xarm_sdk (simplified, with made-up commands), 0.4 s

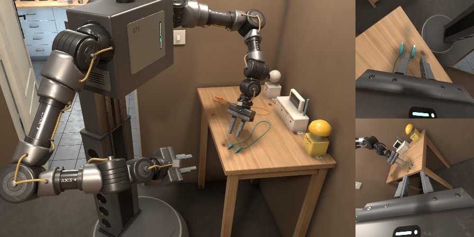R 378 -149 190, 36 86 -35, 65 -50 -57, 30. L 394 253 72, -10 -42 -90, -97 23 0, 29. Base. Camera 721 -839 849, -41 74 -53, 87 49 0
right.set_servo_cartesian([378.0, -148.8, 189.7, -122.0, -48.0, 2.5])
right.set_gripper_position(235)
left.set_servo_cartesian([393.8, 252.9, 71.6, 179.9, -25.5, -103.3])
left.set_gripper_position(220)
base.move(0.0, 0.0, 0.0)

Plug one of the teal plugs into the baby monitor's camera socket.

right.set_servo_cartesian([385.6, -47.0, 149.3, -105.9, -57.2, -9.2])
left.set_servo_cartesian([394.7, 254.5, 68.7, 179.9, -25.5, -102.9])
base.move(-0.1, 0.0, 0.0)
